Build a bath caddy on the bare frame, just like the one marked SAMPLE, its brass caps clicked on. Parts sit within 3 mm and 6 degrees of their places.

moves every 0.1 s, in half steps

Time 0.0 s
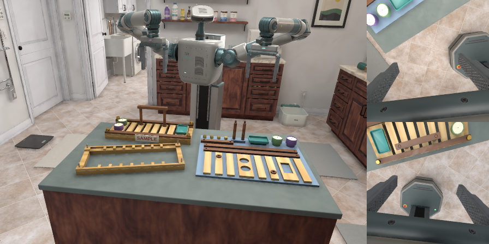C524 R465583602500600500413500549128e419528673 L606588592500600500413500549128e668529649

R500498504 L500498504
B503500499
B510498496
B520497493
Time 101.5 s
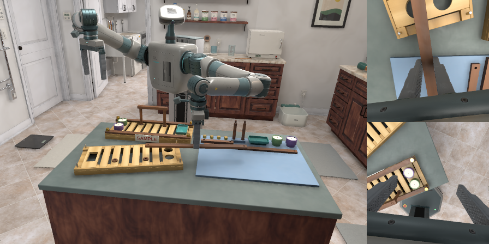C524 R397583565500600500422500563128e364528643 L520640499500600500499500600023e590583545

L360490467500494502500
L360490467498494500500
L359492469498492500500
L361494469498492500500
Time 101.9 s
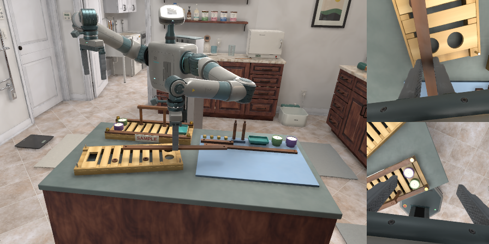C524 R397583565500600500422500563128e364528643 L495639492500600501495499600023e570586534

L359496469498492502500
L360498467498492502500
L359502469e359502469
L361506469498494500500e356498476
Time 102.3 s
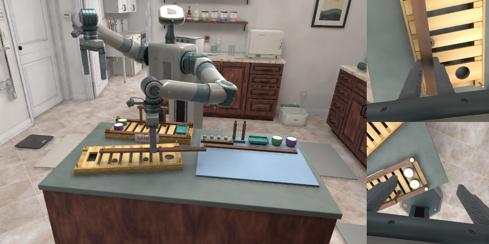C524 R397583565500600500422500563128e364528643 L472639487500600501491499600023e549587527

L372510469498494500500
L383516474498494500500
L410522479
L437524487
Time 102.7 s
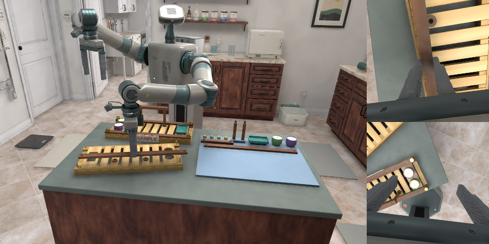C524 R397583565500600500422500563128e364527643 L454642482501600501488499599023e528587525

L465516493498498502500
hold
hold
hold
hold
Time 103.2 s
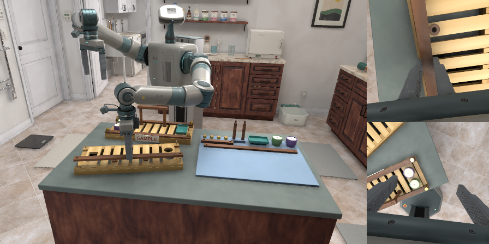C524 R398583565500600500422500563128e364527643 L451644481500600500487500599023e524588525

hold
L502498502
L500498498
L501500494
L500500490
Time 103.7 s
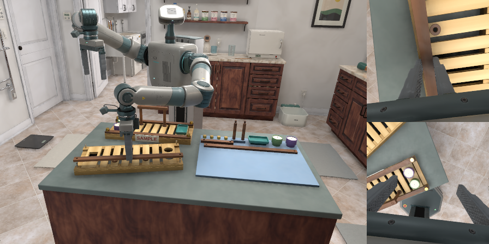C524 R397583565500600500422500563128e364527643 L451644481500600500488500599023e524588525

L502500490
L502502492
L500504498
L500506500
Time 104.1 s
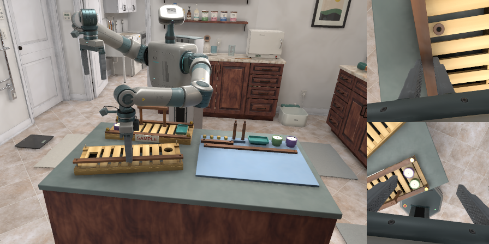C524 R397583565500600500422500563128e364527643 L452645479500600500488500599023e523588525

L500508502
L500510502
L499512504
L499512504
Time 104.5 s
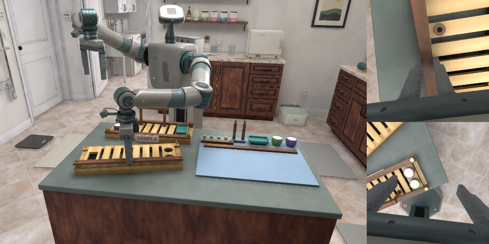C524 R397583565500600500422500563128e364527643 L451647479500600500487500599023e523589525

L501512504
L502510502
L502510502
L500510502
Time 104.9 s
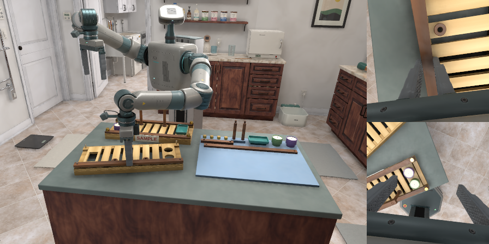C524 R397583565500600500422500563128e364527643 L452650479500600500487500599023e523590525

L499510504
L499506504
hold
hold
L499500504500500500510
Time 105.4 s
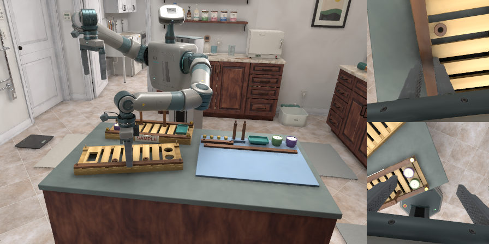C524 R397583565500600500422500563128e364527643 L452651479500600500488500599023e523591525

L499500504500500500508
hold
hold
L502492502
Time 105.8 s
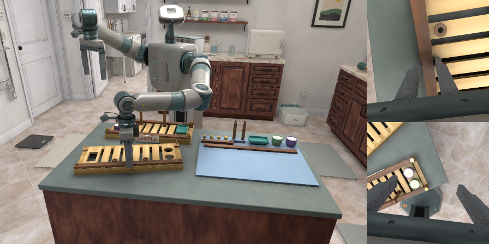C524 R397583565500600500422500563128e364527643 L451651479500600500488500599031e523591525

L502474502
L509456506
L539444516500502500500
L577446530500504500497e582480499
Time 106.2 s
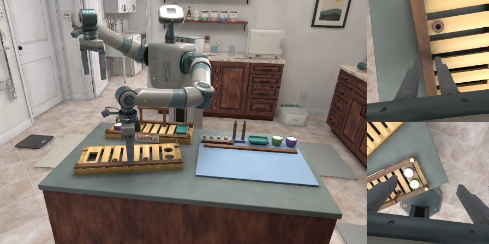C524 R397583565500600500422500563128e364527643 L454645480500600500488500599031e524589525

L612456542500506500500e622486505
L631468548500506500500
L640478552500506500500
L642484554502508500500
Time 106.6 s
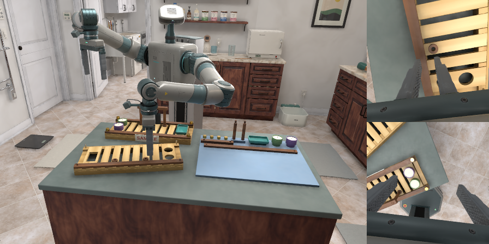C524 R398583565500600500422500563128e364527643 L475640487500600499491501600028e546587527

L642488554502508498500
L642492554502508498500
L642494554502508498500
L642496554502508500500
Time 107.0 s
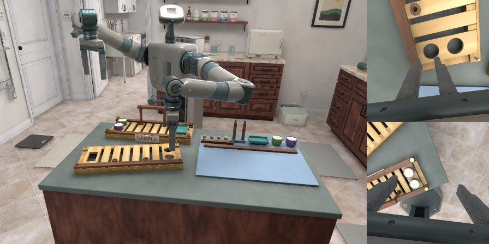C524 R397583565500600500422500563128e364527643 L494639494500600499495501600028e569587533

L642498554502508500500
L644500554502508498500
L642502554502508498500
L642502552
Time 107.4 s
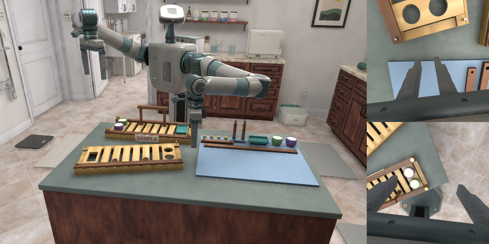C524 R398583565500600500422500563128e364528643 L520640503500600499500501600028e590583545

L642502552502506500500
L642504552502508500500
L642506554500508500500
L640508554500508498500e590460607
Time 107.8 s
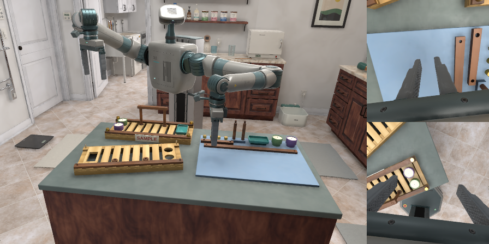C524 R398583565500600500422500563128e364528643 L542641510500600500504500600028e608577561

L640510552500508498500e583464611
L640512552
L640516552502506500500
L638520551500508500500
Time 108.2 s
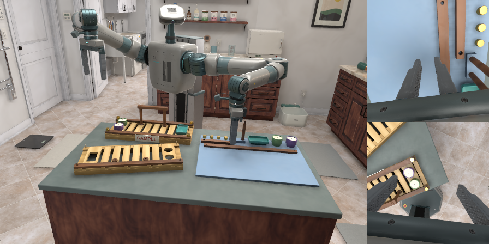C524 R397583565500600500422500563128e364528643 L565644518500600500508500600028e621570579

L631526550500508500500
L615530544
L589534535500504500500
L561532523
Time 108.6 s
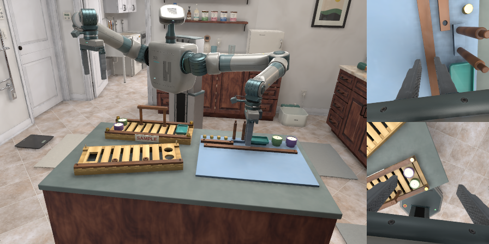C524 R398583566500600500422500563128e364528643 L582649525500600500511500599028e627565594

L532522513
L515510507
hold
hold
hold
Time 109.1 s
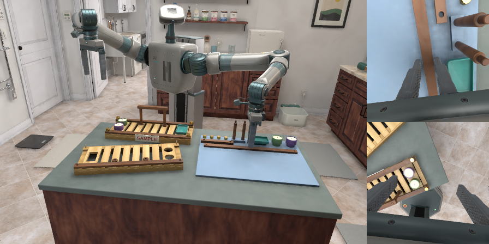C524 R397583565500600500422500563128e364528643 L585651525500600500512500599028e628564597

L499500504
L499508504
L499518504
L500522502e499512494
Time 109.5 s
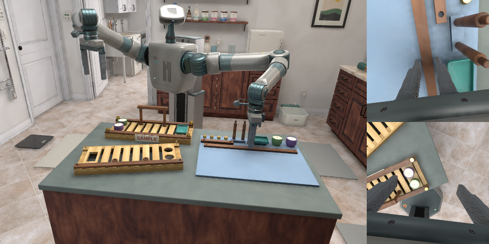C524 R397583565500600500422500563128e364528643 L585653526500600500512500599028e628564597

L500522502
L500516502
L500512502
hold
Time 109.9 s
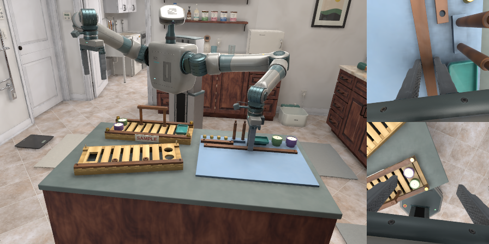C524 R398583565500600500422500563128e364528643 L585656526500600500512500599028e628566596

hold
hold
L500498502500500500472
hold
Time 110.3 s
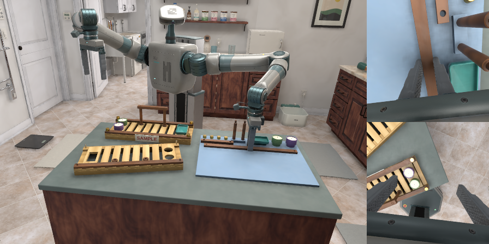C524 R397583565500600500422500563128e364528643 L585656525500600500512500599023e628566596

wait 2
L499494504
L495478503
L485460503
L457442499500498500500
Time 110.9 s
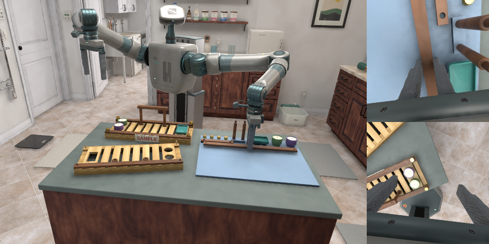C524 R398583565500600500422500563128e364528643 L585654525500600500511500599023e628565596

L425434499500496500500
L393438496500494500500
L373446494500494500500
L362458494500494500500
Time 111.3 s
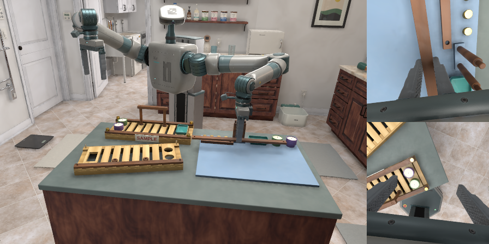C524 R397583565500600500422500563128e364528643 L570645524500600500509500600023e625566589

L358466493500494500500
L356472495500492500500
L354476494500492500500
L354480494500492500500
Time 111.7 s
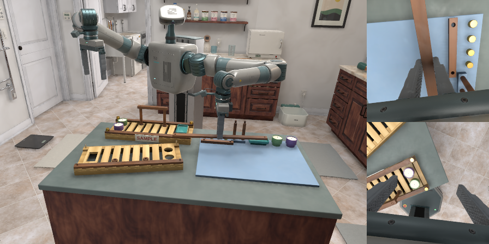C524 R397583565500600500422500563128e364528643 L545640523501600500504500600023e617572572

L354482494500494502500
L354484494500494502500
L354486494500494502500e392542390
L352490494500492500500e381538394
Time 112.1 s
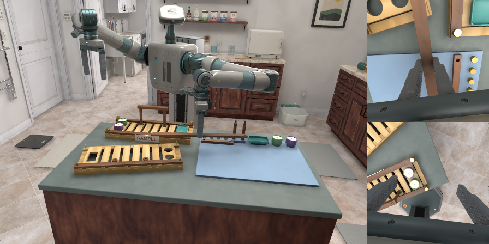C524 R397583565500600500422500563128e364528643 L525638521500600500501500600023e602580555

L352492494500492500500
L352494494500492500500
L352494494
L352496494498494502500
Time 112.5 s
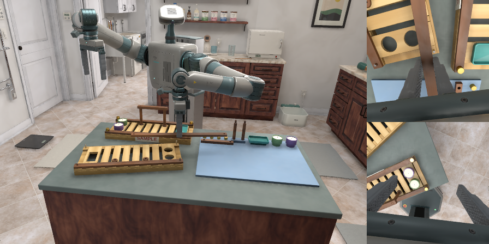C524 R397583565500600500422500563128e364528643 L498637520501600501496499600023e582585540

L352498494498494502500
L354502494498492502500
L354504494500492502500
L354508494500492502500e355514462
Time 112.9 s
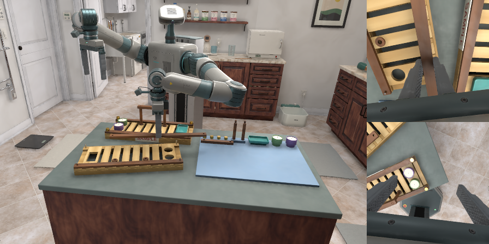C524 R397583565500600500422500563128e364528643 L475638518500600501492500600023e560589530

L354512494500494500500e359508469
L362516494498494500500e364510478
L376520495498494502500
L405524496
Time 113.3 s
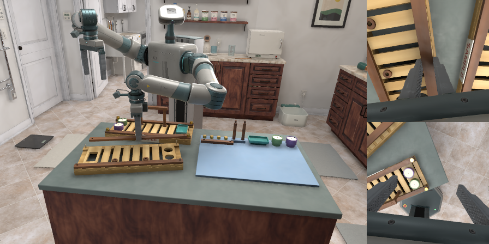C524 R397583565500600500422500563128e364527643 L456640517501600501489499599023e538590526

L435526499
L463520500
hold
L493502503
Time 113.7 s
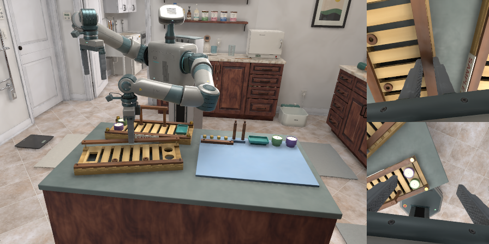C524 R398583565500600500422500563128e364527643 L447644516500600500488500599023e530592525

hold
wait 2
L501498506
L500498510
L500500512
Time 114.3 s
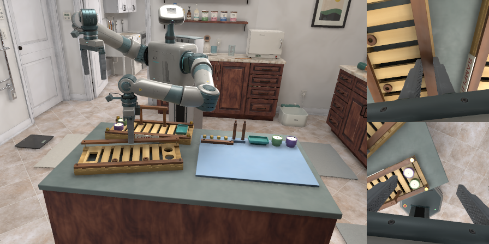C524 R397583565500600500422500563128e364527643 L447644517500600500488500599023e530592525

L500502512
L498504508
L499506506
L499510504
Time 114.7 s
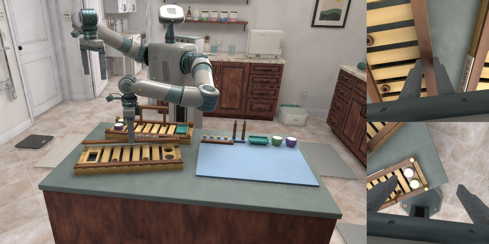C524 R397583565500600500422500563128e364527643 L447645518500600500488500599023e530593526

L500512502
L500512502
L502512502500500498500
L500510502
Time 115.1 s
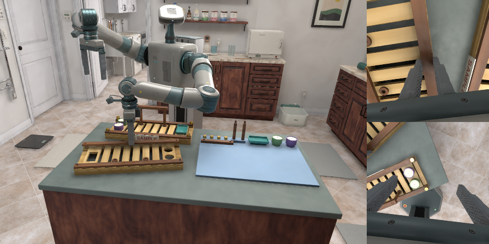C524 R397583565500600500422500563128e364527643 L447647518500600500488500599023e530594526

L500510502
L500512502
L499512504
L499512504
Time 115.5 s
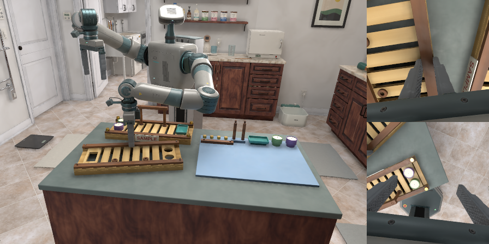C524 R397583565500600500422500563128e364527643 L447650518500600500488500599023e530595526

hold
hold
hold
L502500502500500500510
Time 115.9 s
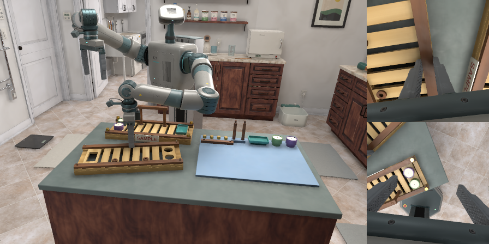C524 R398583565500600500422500563128e364527643 L447651518500600500488500599023e530596526

L502500502500500500508
hold
hold
L499492504
L499474504
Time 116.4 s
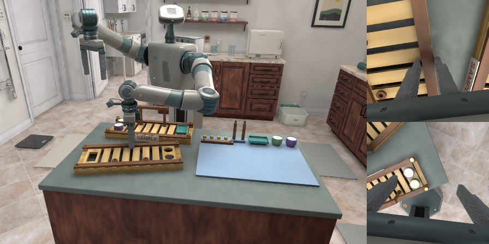C524 R397583565500600500422500563128e364527643 L447651518500600500488500599031e531596526

L505450505
L527422510e513458495
L552406515500500500495e542432494
L583404523e572428499
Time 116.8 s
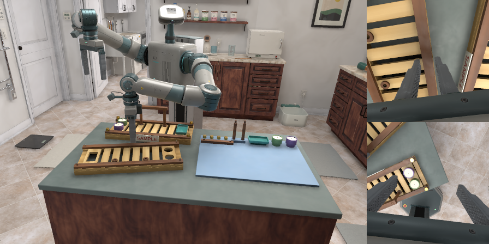C524 R397583565500600500422500563128e364527643 L449644518500600500488500599031e533590525

L606410530
L623422536
L631432538
L635440540
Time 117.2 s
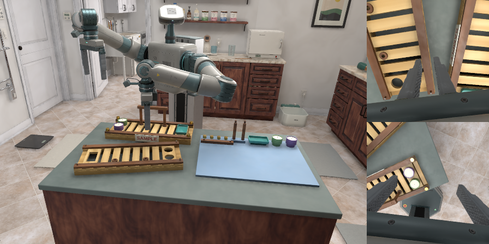C524 R398583565500600500422500563128e364527643 L468629523499600500488500599026e550582527

L639446541500500498500
L640450542
L641452540
L640456542
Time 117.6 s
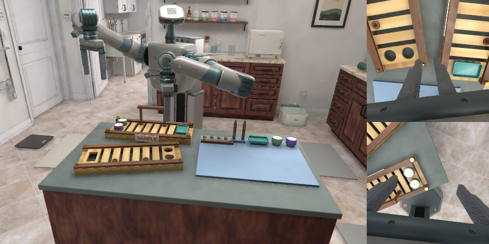C524 R397583565500600500422500563128e364528643 L490621529499600499488501599026e571578534

L642458542
L644462542
L645464540
L645466540
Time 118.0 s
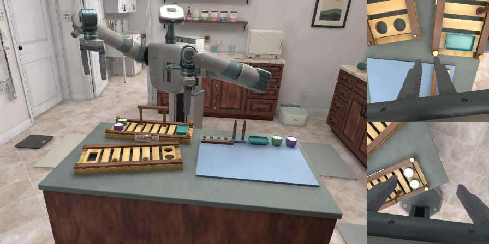C524 R397583565500600500422500563128e364528643 L509615534499600499488501599026e591576546

L645466540
L644470542
L644472542
L644474542e598500627
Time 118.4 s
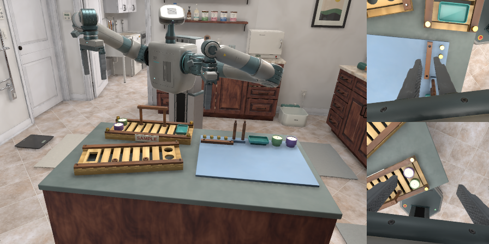C524 R398583565500600500422500563128e364528643 L532610540499600499488500599026e611574564

L644478542e591492640
L644482542e585476652
L642486542e579454670
L637490541e563428677
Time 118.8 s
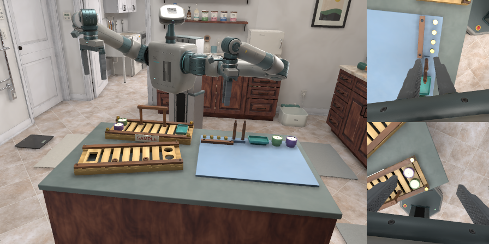C524 R398583565500600500422500563128e364528643 L558607547499600500488500599026e625572588

L625496536e545416669
L598506529e526422638
L569514521e512436601
L538512512e503458556
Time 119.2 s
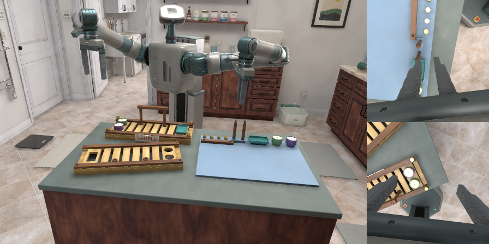C524 R398583566500600500422500563128e364528643 L574608551500600500488500599026e631560613

hold
hold
hold
hold
